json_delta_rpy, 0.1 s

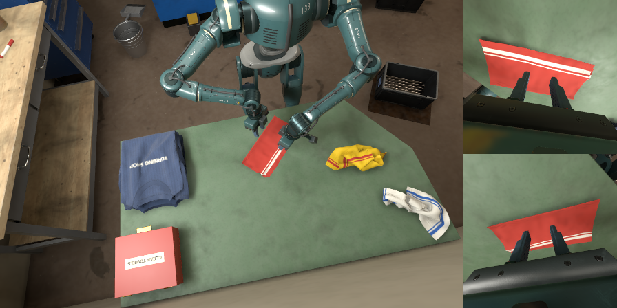R 382 -156 892, 13 13 -98, -70 71 0, 38. L 467 -66 894, -12 -12 -99, 70 -71 0, 39. Base. Camera 872 -294 1843, -39 -1 -92, 18 98 -8

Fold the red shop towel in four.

{"right": {"position": {"x": 2.0, "y": 2.4, "z": -11.4}, "grip": 0.39}, "left": {"position": {"x": 0.0, "y": -0.9, "z": -11.5}, "grip": 0.38}}
